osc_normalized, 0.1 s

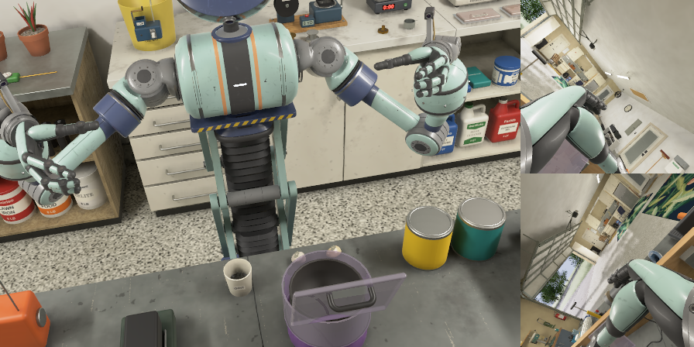R 536 -298 1440, 25 97 -3, 96 -25 -15, 96, tips 15 -12 123, 21 106 124, 4 106 125, -13 107 122. L 436 279 1436, 30 -95 4, -93 -30 -22, 96, tips 15 12 123, 21 -106 124, 4 -106 125, -13 -107 122. Camera 1256 -70 1925, -77 7 -64, 15 98 -8

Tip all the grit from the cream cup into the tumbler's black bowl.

[0.000, 0.000, 0.000, 0.000, 0.000, 0.000, -1.00, 0.000, 0.000, 0.000, 0.000, 0.000, 0.000, 0.000, 0.000, 0.000, 0.000, 0.000, 0.000, 0.073, -0.032, -0.044, 0.020, 0.015, 0.001, -1.00, 0.000, 0.000, 0.000, 0.000, 0.000, 0.000, 0.000, 0.000, 0.000, 0.000, 0.000, 0.000]
